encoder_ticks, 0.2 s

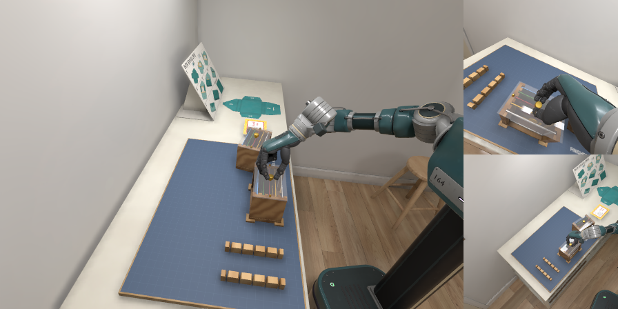R joints 52 48 -38 120 48 -88 69, 549 -136 145, 10 31 -94, 97 -22 3, 13, tips 15 30 124, 24 57 125, 6 60 126, -10 43 56, -22 42 51. Torso joints 620. Base. Camera 772 401 642, -15 -78 -61, -99 13 6
2642,2597,1611,3416,2590,1044,2831,13,15,30,124,24,57,125,6,60,126,-10,43,56,-22,42,51,620,0,0,2048

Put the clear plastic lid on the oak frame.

2662,2592,1617,3414,2605,1025,2829,22,15,25,124,24,64,125,6,67,126,-10,42,57,-22,41,52,620,0,0,2048
